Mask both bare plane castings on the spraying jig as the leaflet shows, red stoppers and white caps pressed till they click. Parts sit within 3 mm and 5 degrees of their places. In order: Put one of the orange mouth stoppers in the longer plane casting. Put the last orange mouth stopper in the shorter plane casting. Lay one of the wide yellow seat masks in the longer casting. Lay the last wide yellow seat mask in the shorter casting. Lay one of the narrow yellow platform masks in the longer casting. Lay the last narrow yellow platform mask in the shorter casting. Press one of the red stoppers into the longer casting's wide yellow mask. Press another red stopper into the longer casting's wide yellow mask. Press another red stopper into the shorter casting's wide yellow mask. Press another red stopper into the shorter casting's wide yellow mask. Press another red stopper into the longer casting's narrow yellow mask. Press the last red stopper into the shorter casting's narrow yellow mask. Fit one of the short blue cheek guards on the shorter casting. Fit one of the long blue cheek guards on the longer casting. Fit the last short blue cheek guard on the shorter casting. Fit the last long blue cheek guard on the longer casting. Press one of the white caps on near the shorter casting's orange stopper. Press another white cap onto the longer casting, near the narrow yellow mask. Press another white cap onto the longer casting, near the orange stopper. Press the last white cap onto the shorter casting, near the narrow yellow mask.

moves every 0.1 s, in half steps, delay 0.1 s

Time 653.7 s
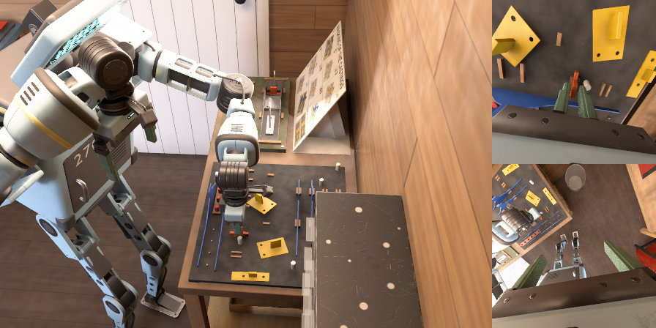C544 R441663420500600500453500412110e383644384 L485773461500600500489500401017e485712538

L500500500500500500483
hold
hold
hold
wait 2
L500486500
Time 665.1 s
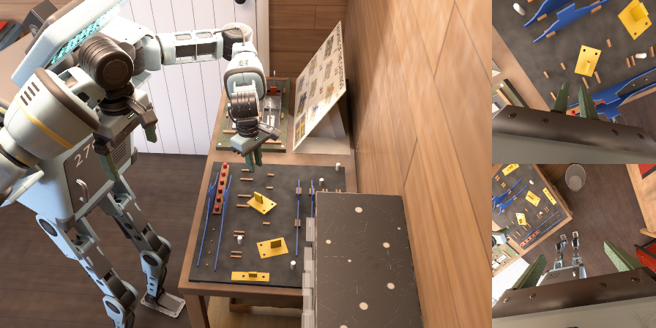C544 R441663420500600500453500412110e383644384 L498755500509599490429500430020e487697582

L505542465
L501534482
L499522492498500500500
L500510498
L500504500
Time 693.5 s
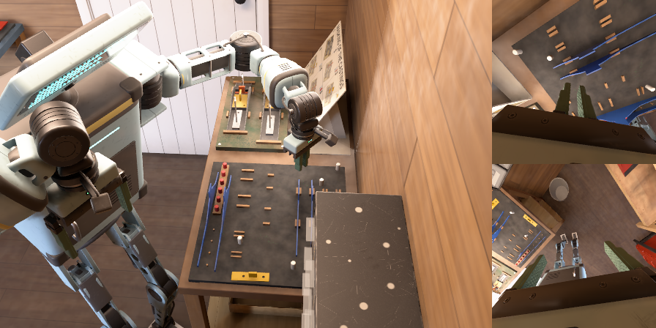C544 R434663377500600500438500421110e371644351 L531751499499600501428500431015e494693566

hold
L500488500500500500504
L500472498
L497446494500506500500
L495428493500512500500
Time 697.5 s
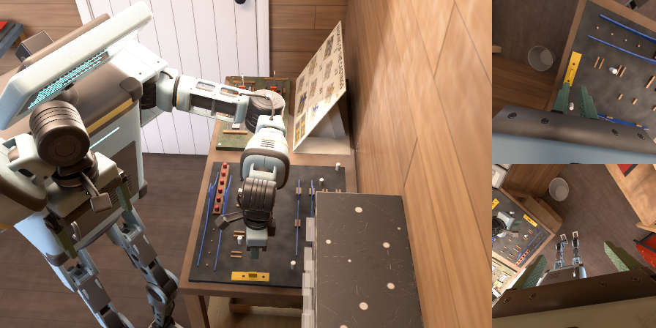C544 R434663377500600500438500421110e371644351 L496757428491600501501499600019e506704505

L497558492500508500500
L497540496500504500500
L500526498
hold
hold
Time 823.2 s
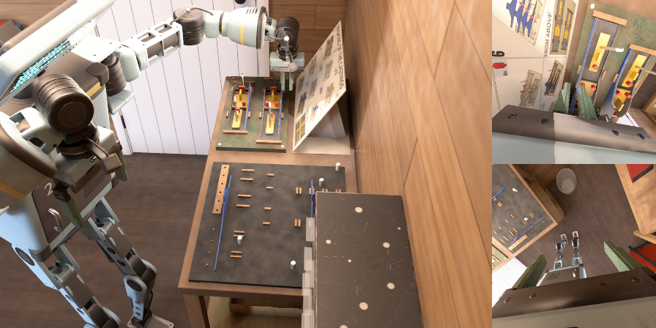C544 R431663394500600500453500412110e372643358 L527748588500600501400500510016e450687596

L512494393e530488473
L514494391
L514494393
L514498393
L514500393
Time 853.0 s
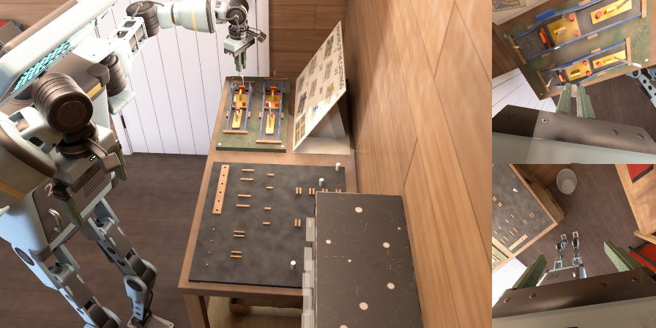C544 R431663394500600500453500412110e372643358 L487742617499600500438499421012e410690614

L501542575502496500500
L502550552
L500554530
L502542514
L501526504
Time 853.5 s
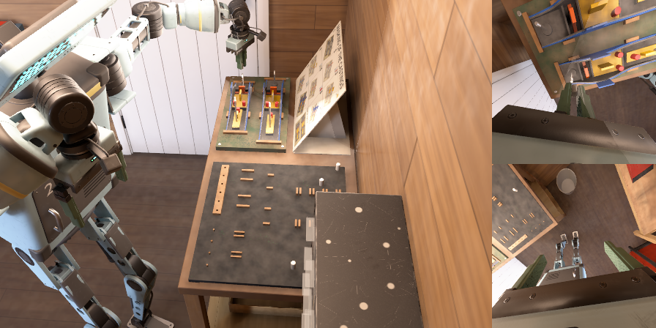C544 R431663394500600500453500412110e372643358 L487754635499600500441499419012e414690613

L500512500
hold
hold
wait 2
L500502500
L502506500
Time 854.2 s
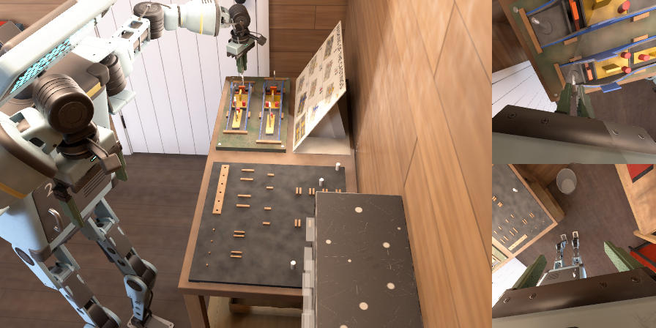C544 R431663394500600500453500412110e372643358 L487758635499600500441500419012e415690613

L502510500
L502510500
L500510500
L500510500
L500512500
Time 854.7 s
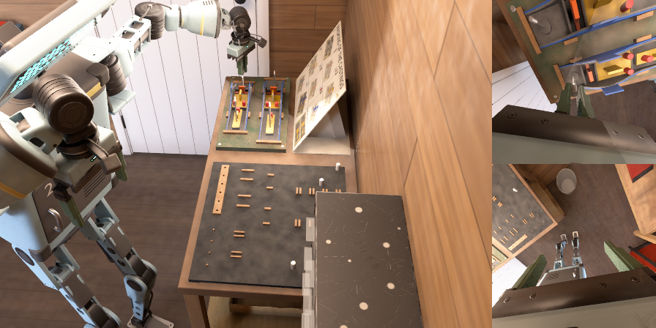C544 R431663394500600500453500412110e372643358 L487760635499600500441500419012e415691613

L500512500
L500510500
L500510500
L500508500
hold
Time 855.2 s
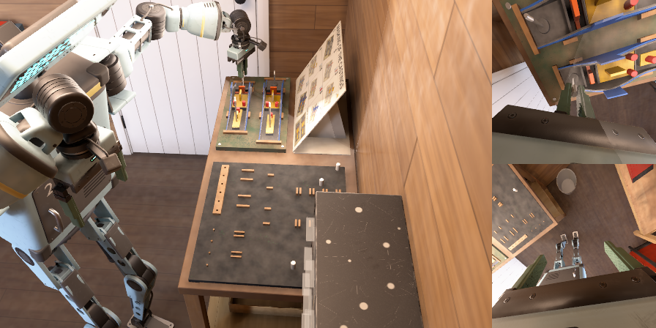C544 R431663394500600500453500412110e372643358 L487763635499600500441500419012e416691613

hold
hold
L500502500e494508499
L500506500
L500510500
L500514500
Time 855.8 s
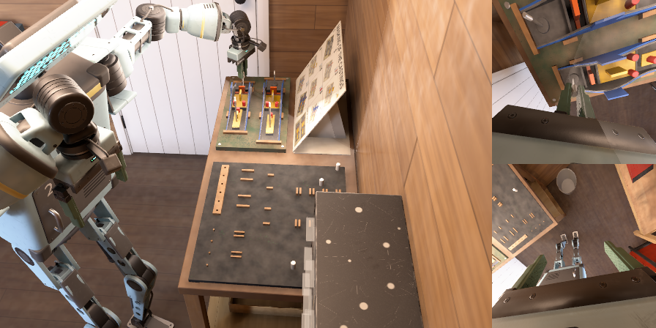C544 R431663394500600500453500412110e373643358 L487764635499600500441500419012e416692613

L500518500
L500520500500500500500
L502502502
hold
L502502500
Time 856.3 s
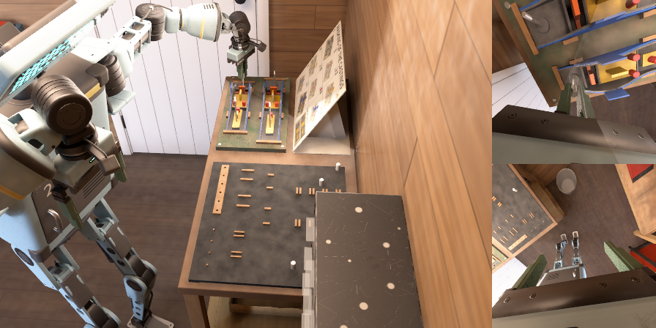C544 R431663394500600500453500412110e373643358 L487764635499600501441500419012e416692612

hold
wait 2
L502500500
L500498500
hold
hold
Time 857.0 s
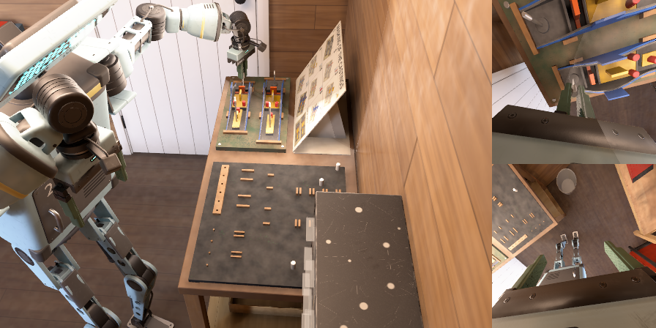C544 R431663394500600500453500412110e373643358 L487764635499600501441500419012e416692613

L502498500500500500510
L502500500
hold
hold
L498498500
L498494500
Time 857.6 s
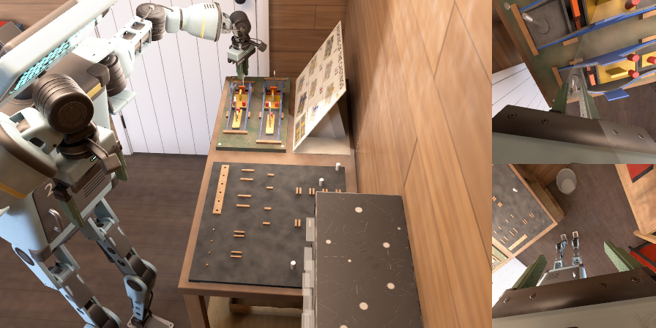C544 R431663394500600500453500412110e372643358 L487764635500600500441500419022e416692613

L500488500
L500478498
L501462496
L506450489
L516450469
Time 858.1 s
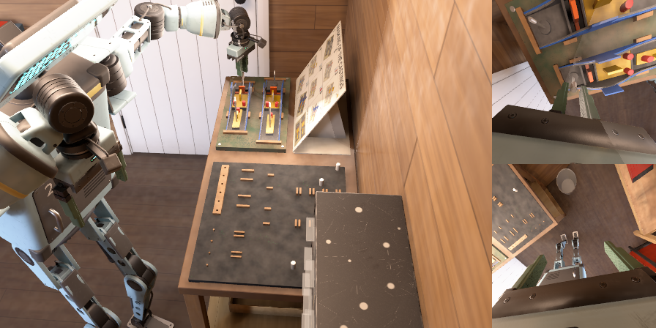C544 R431663394500600500453500412110e373643358 L487759635500600500441500419022e415691613

L525458448500502500504e510500499
L536466428500506500500e518502495
L544472413500508500500e533498493
L547480406500510502500e543496490
L548482404500512500500
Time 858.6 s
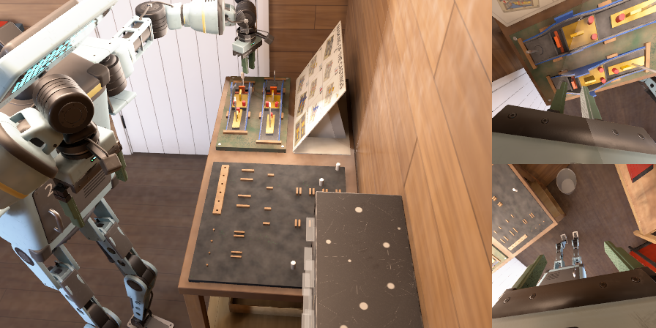C544 R431663394500600500453500412110e373643358 L495748619500600501438500421026e418690612

L546488404500512500500
L546494402500514500500
L548494404500514500500
L548494404500514500500
L548496404498512500500
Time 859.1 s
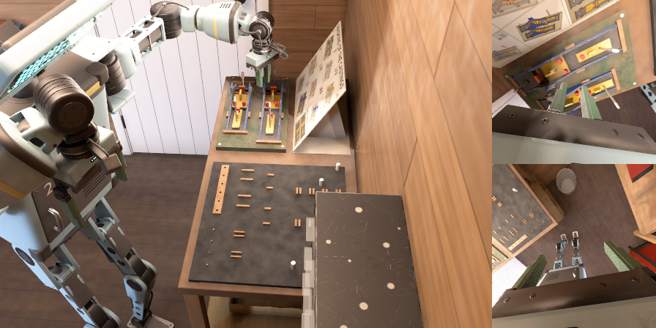C544 R431663394500600500453500412110e372643358 L508745593500600501429501429026e432688607

L548498402498512500500
L548500404500514500500
L548500402500514500500
L548500404500514498500
L546502404500514498500
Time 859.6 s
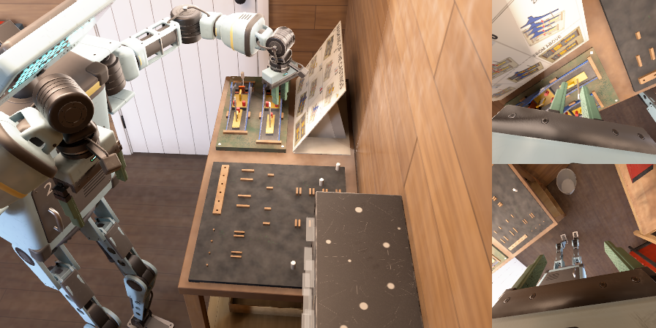C544 R431663394500600500453500412110e372643358 L520744567499600501421500439026e450686596

L546506404500512500500
L546510404500512500500e562496430
L548512404500514500500
L549514406500514498500
L546518404498514498500
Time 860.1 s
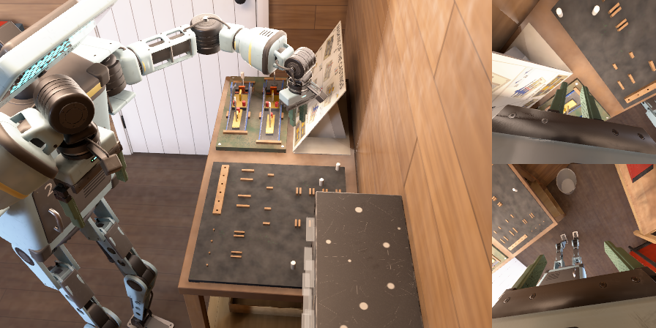C544 R431664394500600500453500412110e373643358 L533747541499600501414500449026e466686577

L545528406500512500500
L544536415500510500500
L539542421500510498500
L531548437
L525552450500504498500
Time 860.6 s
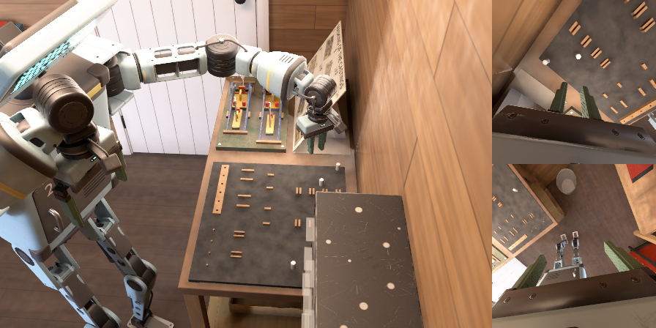C544 R431663394500600500453500412110e373643358 L545755516499600501409499459026e478690552

L517556467
L511552480
L507538491
L503524495
hold
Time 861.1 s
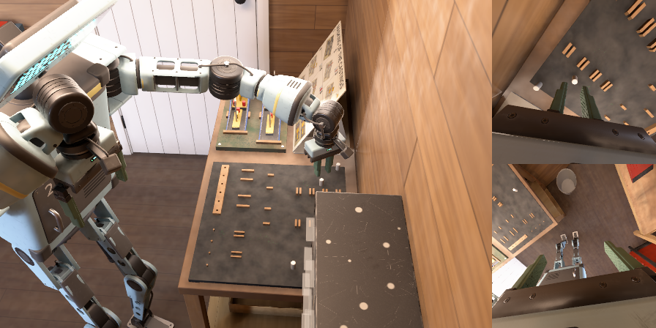C544 R431663394500600500453500412110e373643358 L549768508500600501408500460026e479698537

hold
L500500500
hold
hold
L500510500
L498524498
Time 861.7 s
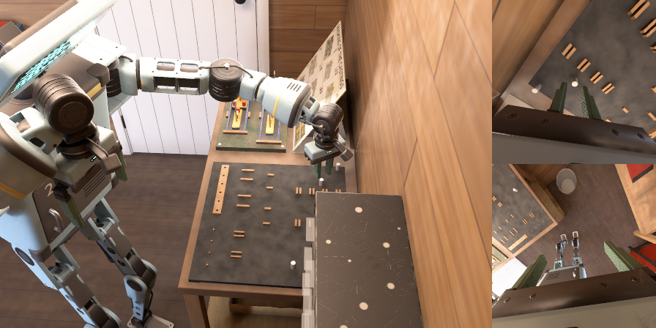C544 R431663394500600500453500412110e373643358 L549770508500600500408500460026e479699537

L498536498
L500538498
L500532500
L500522500
hold
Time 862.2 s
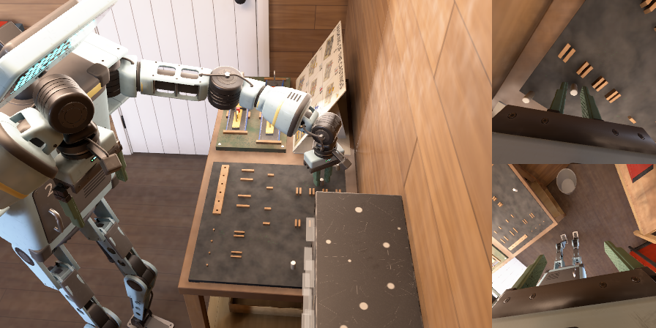C544 R431663394500600500453500412110e373643358 L549778507500600500408500460026e479703533

L500502500
hold
L500500500500500500474
hold
hold
hold
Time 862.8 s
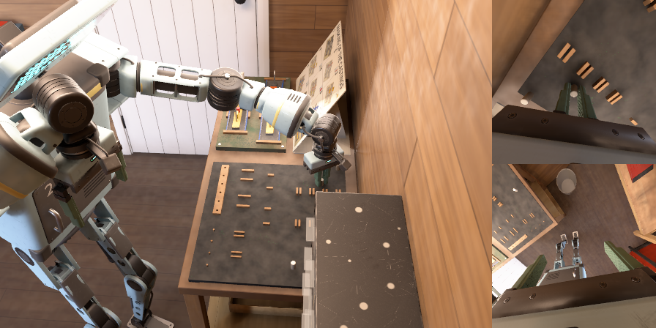C544 R431663394500600500453500412110e372643358 L549779508500600500408500460012e479704533

hold
hold
L500488500
L500474500
L499454504
L493444509
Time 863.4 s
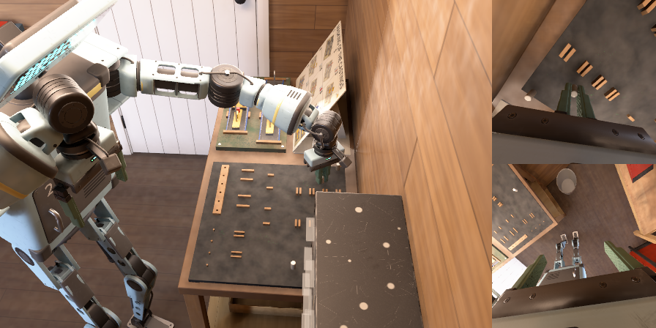C544 R431663394500600500453500412110e373643358 L549775508500600500408500460011e479702534

L489434520
L482434529
L476436542
L470440553
L463444564e474464585
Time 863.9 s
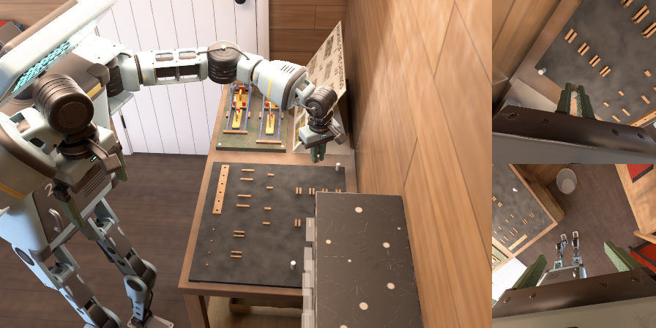C544 R431663394500600500453500412110e372643358 L544758515501600501408501460011e478693550

L456448571
L453454578
L452462582
L450466584500498502500
L448470587
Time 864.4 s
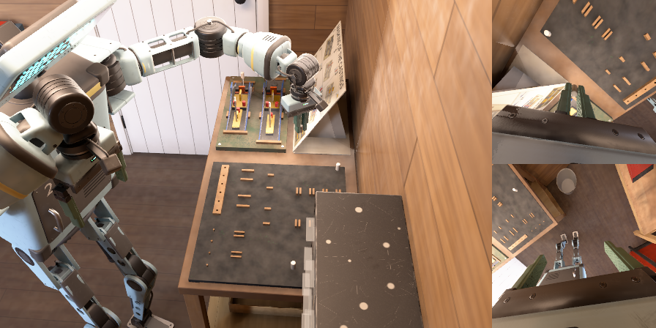C544 R431663394500600500453500412110e372643358 L532745536501600500408501460011e468686574

L449472589
L449474589
L450480586
L452488582
L458498571
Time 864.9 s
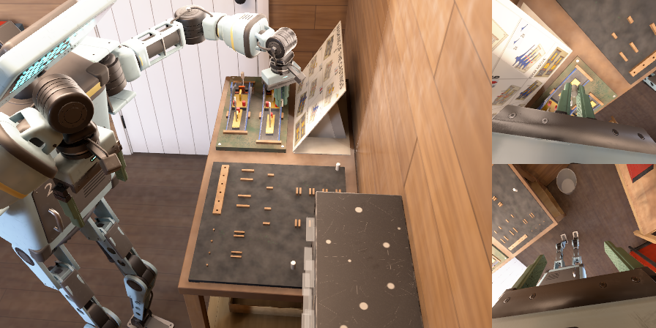C544 R431663394500600500453500412110e372643358 L518738559500600500409500460011e452686594

L466508558
L476520540
L484528529
L490528516
L497520505
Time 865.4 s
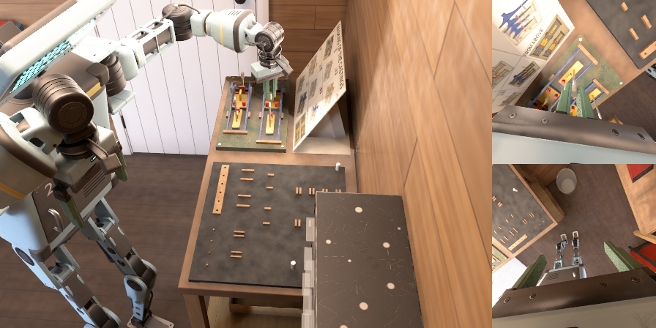C544 R431663394500600500453500412110e372643358 L511742572500600501409500459011e441687602

L500512500
L500504500
hold
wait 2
L500502500
L500506500
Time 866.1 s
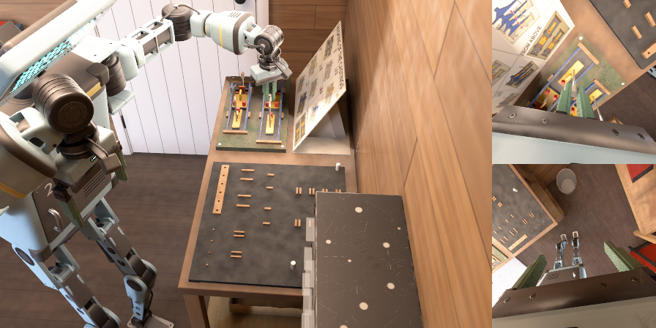C544 R431663394500600500453500412110e372643358 L511744572500600501409500460011e440687603

L500510500
L500512502
L500512502
L500510500
L500510500
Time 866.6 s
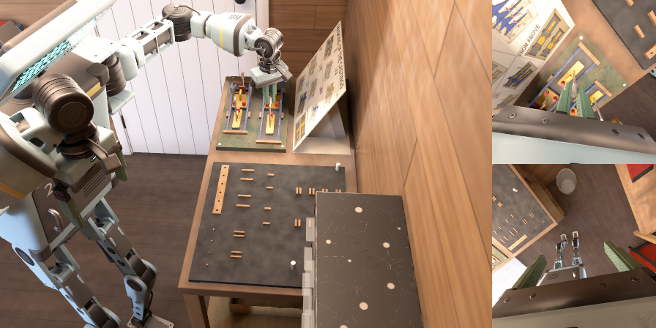C544 R431663394500600500453500412110e372643358 L511747572500600500409500460011e440687603

L500512500
L500512500
L500510500
L500506500
hold
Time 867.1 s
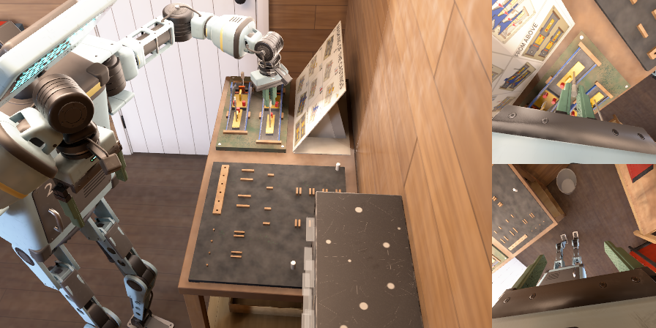C544 R431663394500600500453500412110e372643358 L511750572500600500409500460011e441688602

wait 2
L500502500
L500508500
L500512500
L500514500
L500520500
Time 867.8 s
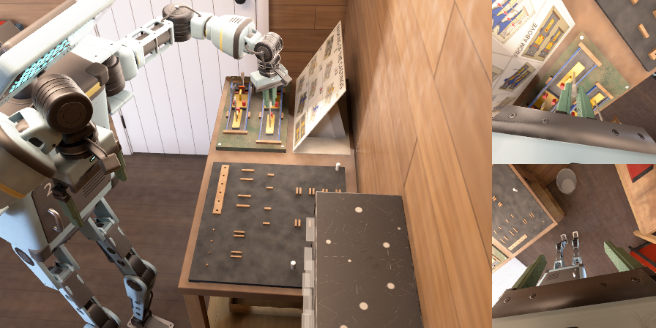C544 R431663394500600500453500412110e372643358 L511751572500600500409500459011e441688602

L500522502
L502502502
hold
hold
hold
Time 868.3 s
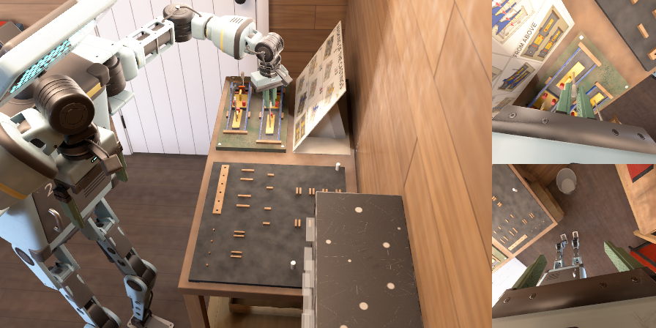C544 R431663394500600500453500412110e373643358 L511751572499600500409499459011e441688602

hold
hold
L500500500500500500500
L500498502
L500496502
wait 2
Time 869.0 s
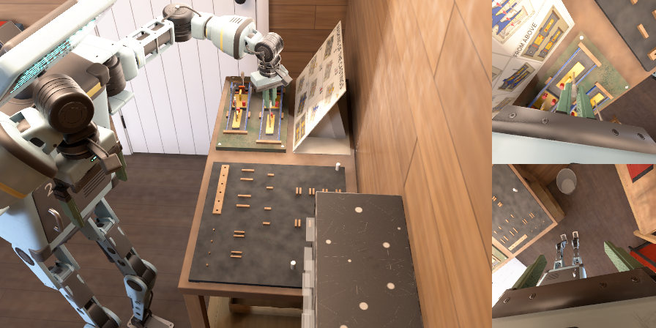C544 R431663394500600500453500412110e372643358 L511751572500600500409500459011e441688602

L500498500500500500510
L500500500
hold
hold
L500498500
L500494500
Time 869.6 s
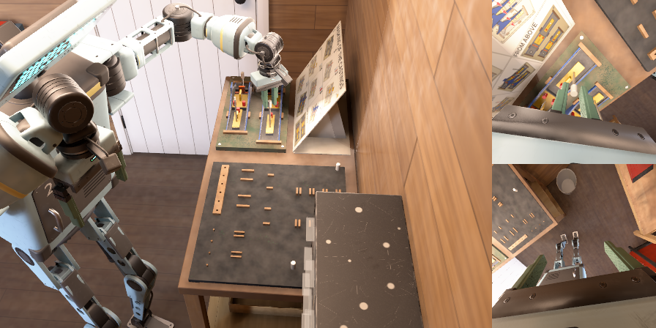C544 R431663394500600500453500412110e372643358 L511751572500600500409500459021e441688602

L500488500
L500478500
L500452500500496500500
L500426500500492500500
L499412496500482500500
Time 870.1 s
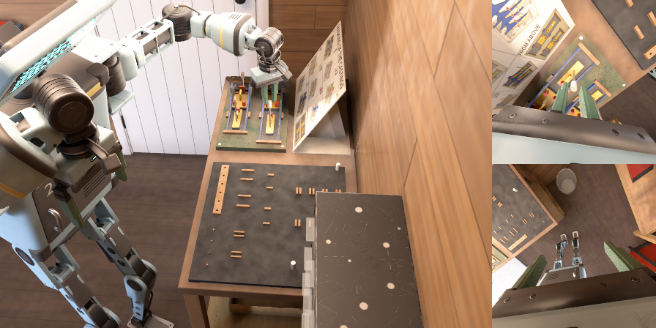C544 R431663394500600500453500412110e372643358 L511745572500600500409500458021e440687603

L499408492500472500500
L500412490500468500500
L502420486500468502500
L503436477500472502500
L502452471500476500500
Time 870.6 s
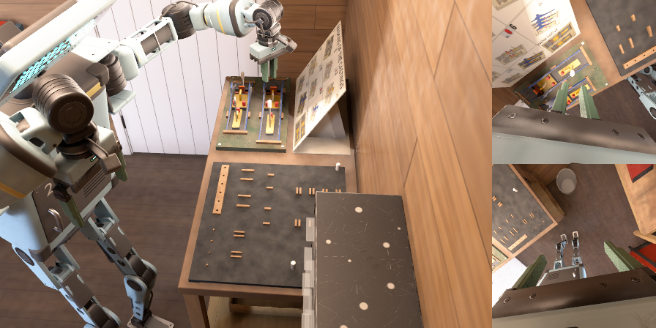C544 R431663394500600500453500412110e372643358 L511721570500600500422500438021e443685601

L501476467500480500500
L501498465500484500500
L501526467500482500500
L502548475500478500500
L502568484500474500500
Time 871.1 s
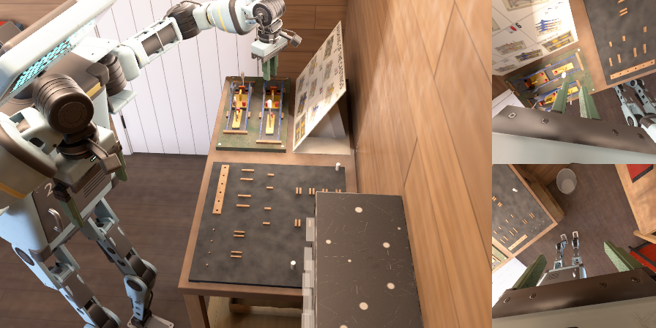C544 R431663394500600500453500412110e372643358 L511717562500600500435500424021e447684598

L500574490500474500500
L499570494500480500500
L499558496500488500500
L500540498
L500524500
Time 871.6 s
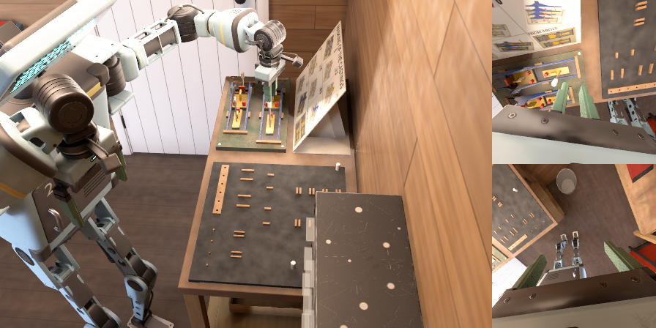C544 R431663394500600500453500412110e372643358 L511734559500600501451500413021e446686599

L500510500
hold
hold
hold
B501502495
B504506481
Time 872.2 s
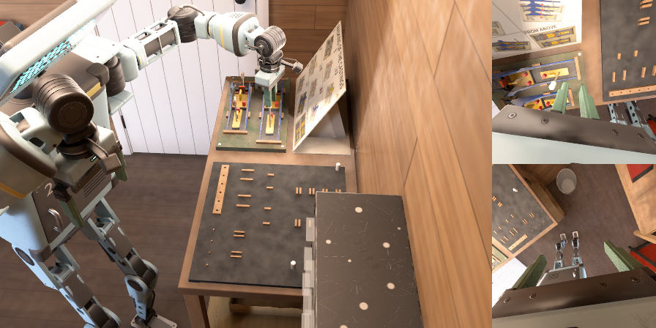C544 R431663394500600500453500412110e372643358 L511738559500600500452500412021e446687599

B507511463
B510515451
B510516449
B508513459
B505507476
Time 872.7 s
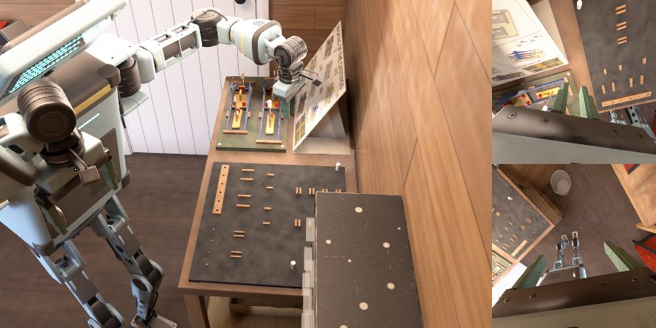C544 R426663389500600500442500419110e362643361 L527738541500600500440500420021e468687590

hold
hold
hold
hold
hold
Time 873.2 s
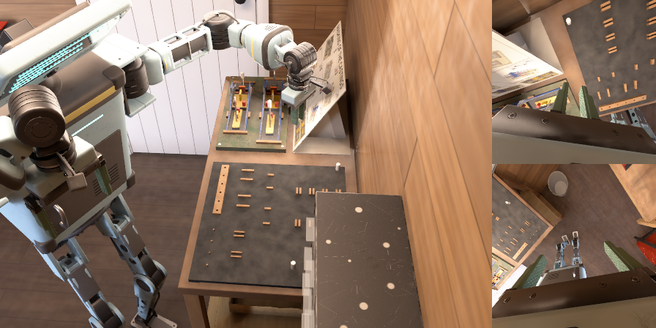C544 R423663387500600500438500421110e359643362 L531738535500600500437500422021e474687586

hold
hold
hold
hold
hold
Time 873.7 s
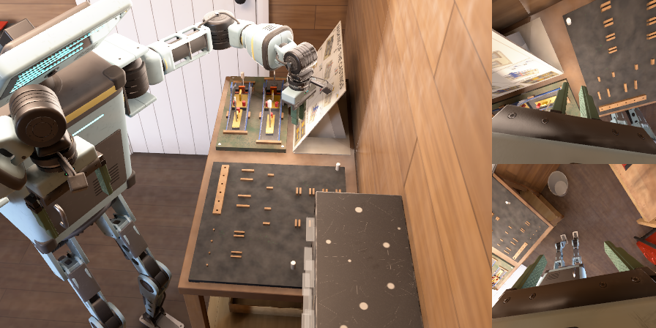C544 R423663387500600500438500421110e359643362 L531738535500600500437500422021e474687586

L499490496500500500504
L499478492
L498472476
L496474458
L494482436
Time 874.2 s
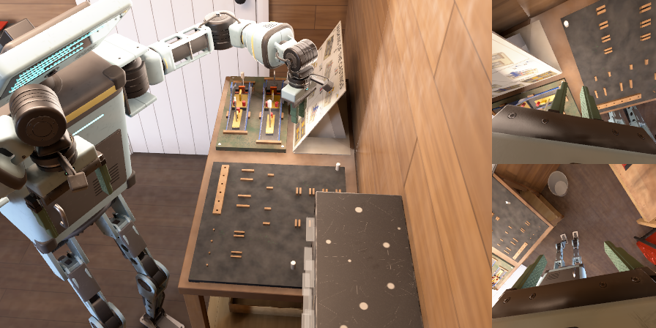C544 R423663387500600500438500421110e359643362 L531733532500600500437500422025e475686585

L494494418
L492508406
L491516400500498500500
L491520398
L491524398
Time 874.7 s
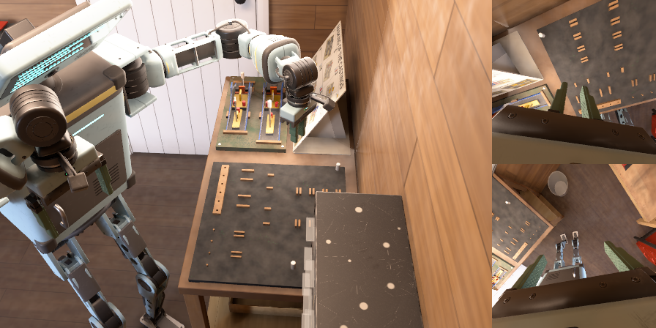C544 R424663387500600500438500421110e359643362 L529734508500600501438500422025e485687573

L491528400500498500500e534504430
L491530398
L491530400
L491534400
L491534402
